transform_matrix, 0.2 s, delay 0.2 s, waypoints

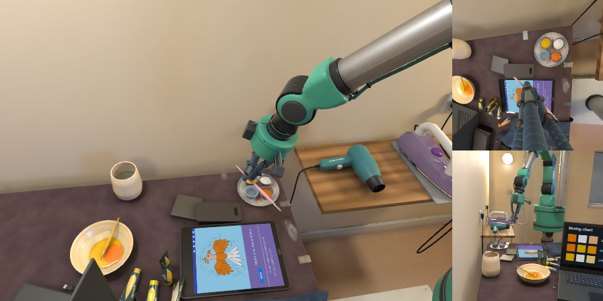R 439 588 216, 16 22 -96, 61 -79 -8, 11. Camera -96 777 880, 68 -15 -72, -16 -99 5
matrix: 0.774 0.613 0.158 0.439 0.577 -0.786 0.223 0.588 0.261 -0.081 -0.962 0.216; gripper: 0.011

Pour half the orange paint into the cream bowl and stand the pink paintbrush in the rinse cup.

matrix: 0.562 0.795 0.230 0.472 0.716 -0.607 0.345 0.664 0.413 -0.029 -0.910 0.236; gripper: 0.000
